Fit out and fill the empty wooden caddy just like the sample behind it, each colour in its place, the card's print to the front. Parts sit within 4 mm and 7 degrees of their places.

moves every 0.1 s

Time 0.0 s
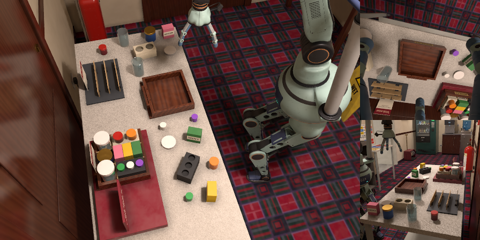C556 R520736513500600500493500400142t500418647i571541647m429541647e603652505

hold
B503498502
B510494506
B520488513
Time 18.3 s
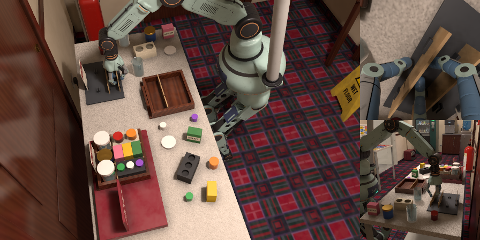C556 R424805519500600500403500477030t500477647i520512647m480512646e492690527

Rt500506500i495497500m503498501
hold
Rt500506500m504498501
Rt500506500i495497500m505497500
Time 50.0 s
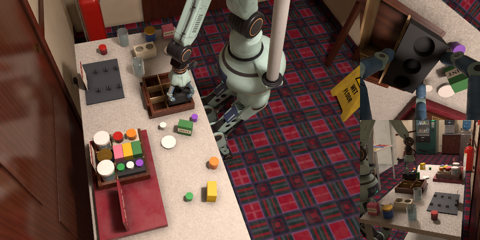C556 R500785479500600499526499404073t500449647i535522647m466522647e537654518

R500504500499500500500
R499508501499500499500
R497507503
R496505502
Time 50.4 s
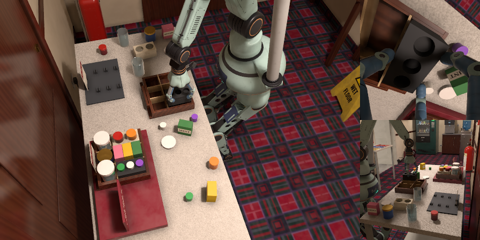C556 R500788480501600498526498404073t500449647i535522647m466522647e535655517

R498506501
R500507500
R500509500
R501511500
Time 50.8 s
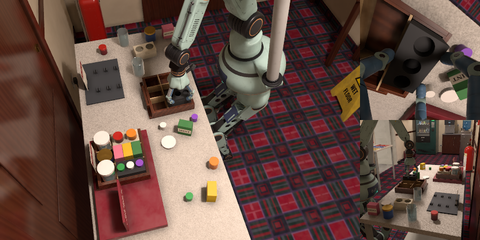C556 R499792480501600498526498404073t500449647i535522647m466522647e533657515

R501512500
R501510500
R500508500
R500507500
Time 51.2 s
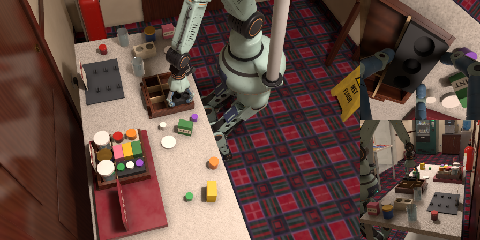C556 R500796480501600498526498404073t500449647i535522647m466522647e530659513

hold
hold
hold
R500500500t500501500m500499500
Rt500499500i500500499m499500500
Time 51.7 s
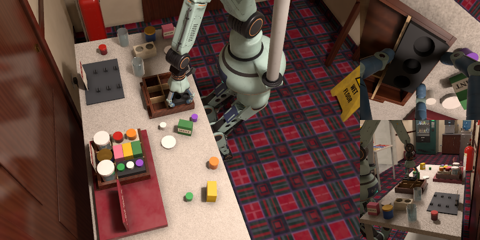C556 R500797480501600498526498404073t500449647i535522647m466522647e530659513

Rt500498500i502501500m498501500
Rt500496500i504502500m496502500
Rt500494500i510505500m489505500
Rt500496500i509504500
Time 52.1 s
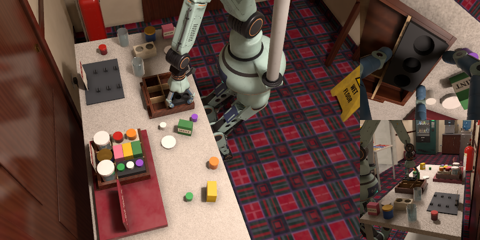C556 R500796480501600498526498404085t500444647i541525647m459525647e530659513

Rt500501500
Rt500504500m497501500
R500496500i502500500
R500490500
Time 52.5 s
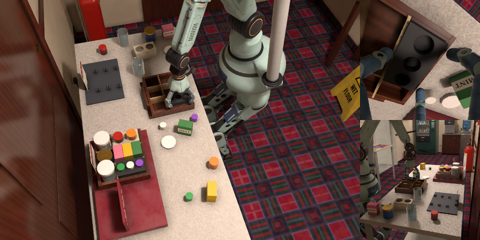C556 R500795480501600498526498404090t500447647i545527647m455527647e530659513

R497480505
R493469515500501500500
R485471528500506500500
R477483542500511500500
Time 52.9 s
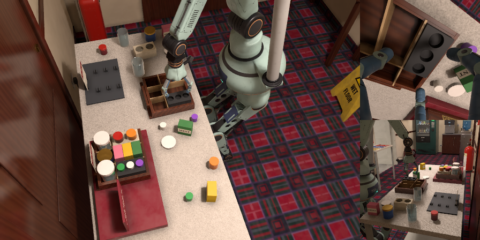C556 R495784489501600497520497402090t500447647i546527647m455527647e537654521

R473494551501515499500
R472499554501517500500
R472500553501518500500
R471500554502519500500
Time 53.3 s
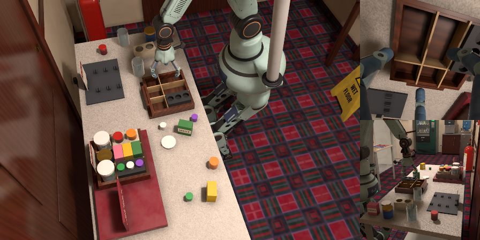C556 R483783512501600497495497400090t500447647i546527647m455527647e535653529

R471500554502519500500
R471500554502519500500
R471500554502519501500
R472500554502519501500
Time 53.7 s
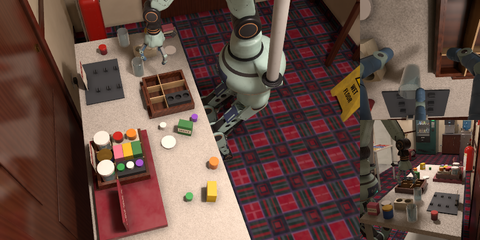C556 R472783535500600498467498406090t500447647i546527647m455527647e530655535

R472500555502519500500
R471500554501519500500
R471502553501518501500
R472504553502516501500
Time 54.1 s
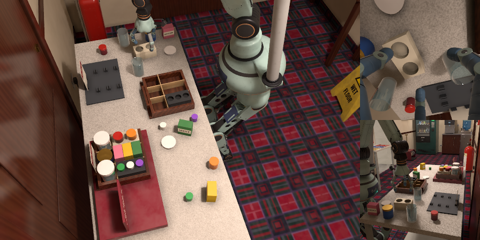C556 R460783559500600499443499418090t500447647i546527647m455527647e521659543

R478511541502512500500
R487523524501507500500
R495526510
R499519502
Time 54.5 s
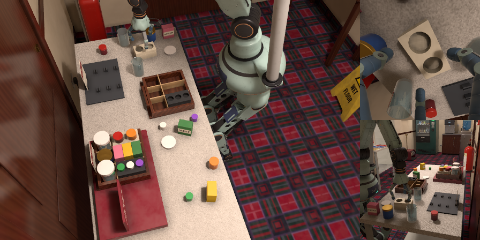C556 R455791569500600499436500423090t500447647i546527647m455527647e513666549

R500510500
hold
R500501500
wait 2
R500505498500501500500t500495500i504502500m495502500
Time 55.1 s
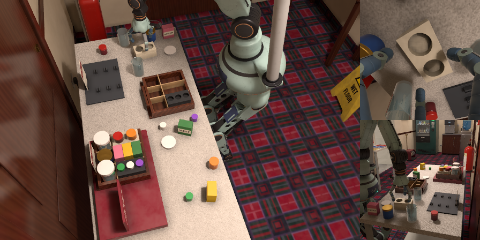C556 R455793568500600500436500423090t500447647i546527647m455527647e511667550

R500511497
R500514498501501500500i504502500
R501514499
R501511499
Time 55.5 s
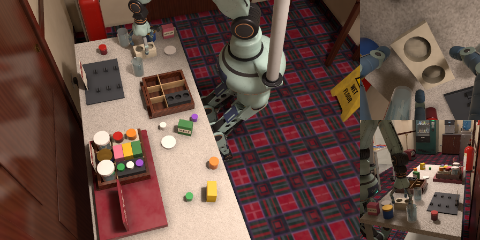C556 R455798568500600501435500424099t500442647i549528647m450529647e509670550

R500507500
hold
R500501500
hold
hold
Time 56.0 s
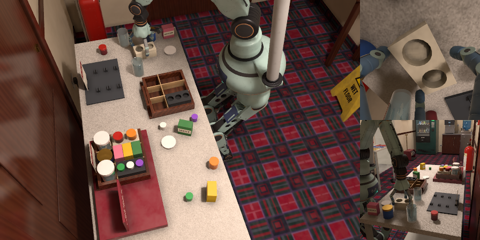C556 R455800567500600501435500424099t500442647i550529647m450529647e508671550

Rt500507500i495497500m505497500
Ri490494500m510494500
Rt500509500
Rt500501500i498499500m502499500
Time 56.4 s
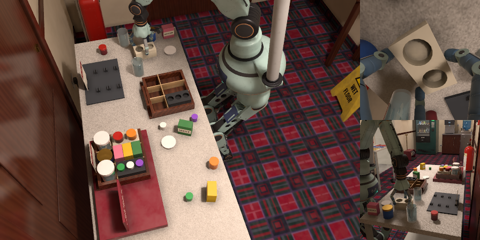C556 R455800567500600501435500424083t500450647i542524647m458524647e508671550

Rt500506499i493496499m507496499
Rt500512498i485492497m514492497
R500498500t500515498i481489496m518490496
R500489500
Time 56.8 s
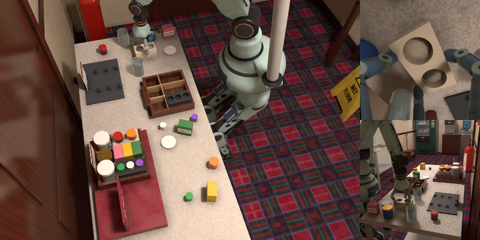C556 R455800567500600501435500424072t500457646i542524646m463517645e508671550

R500479500t500512498i481490496m516496497
R500476500t500507499i486491498m509503500
R500480500t500504500i489492499m505506501
R500489500t500502500i491493499m503507501
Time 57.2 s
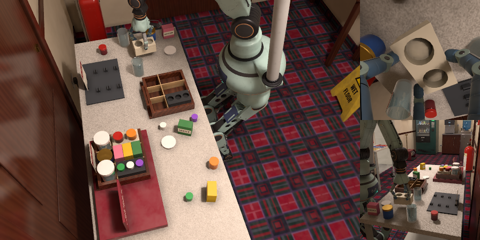C556 R455791567500600501435500424072t500458646i542525647m464518646e513666549

R500497500t500500501i493494499m502505500
Rt500499500i493495499m500505500
Rt500499500i494495499m499504500
R500498500t500499500i494496500
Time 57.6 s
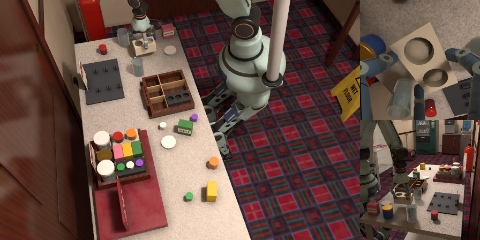C556 R455790567500600501435500424075t500456646i543525647m463520646e513666549

R500490500t500499500m499504500
R501480499t500499500i495497500
R505466493500501500500
R511458485
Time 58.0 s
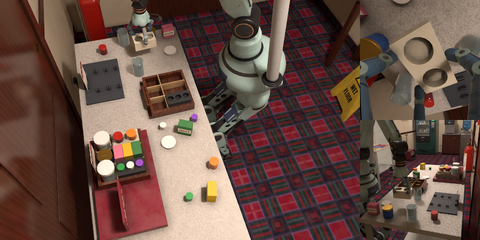C556 R456779565499600501434500425076t500455646i543524647m461521646e518662547

R522469472499502500500m500502500
R530485460
R533499455500502499500i495498499
R534507454
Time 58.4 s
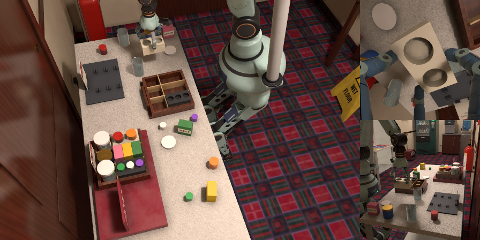C556 R469774548499600501432500427077t500455646i543525647m461521646e532654540

R534511455499501499500
R534511454499502499500i496498500
R534511455
R532512458498501500500
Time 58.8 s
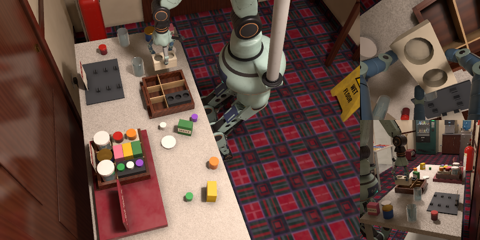C556 R484779528500600501430501428077t500455646i543525647m460521646e539651535

R525514466498501500500i495497500m502502500
R517515477499501499500i494497500
R509513488
R502510497
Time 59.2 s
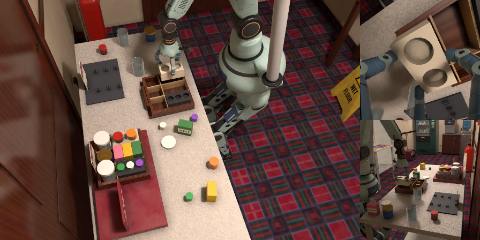C556 R490785520500600500430500429077t500455646i543525647m461522646e539651532

R500505500
hold
R500500500
hold
hold
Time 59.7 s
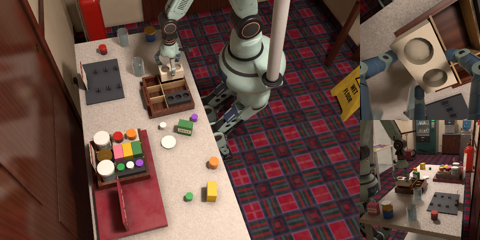C556 R490786520500600500430500429077t500455646i543525647m461522646e537652531

R500501499500499500500
R500503497
R499506498500499501500
R499507499
